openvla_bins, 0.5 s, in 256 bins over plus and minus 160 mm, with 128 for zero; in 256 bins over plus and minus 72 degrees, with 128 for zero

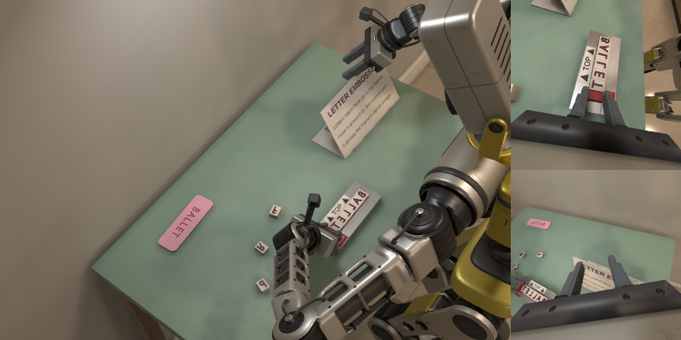R 228 -253 1687, -64 40 66, 10 -80 58, 44. L 177 144 1629, 49 -2 87, 78 45 -43, 27. Base. Camera 1445, -9 -59 -80

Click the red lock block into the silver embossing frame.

128 128 128 128 128 128 102 128 131 132 128 128 128 39 128 128 128
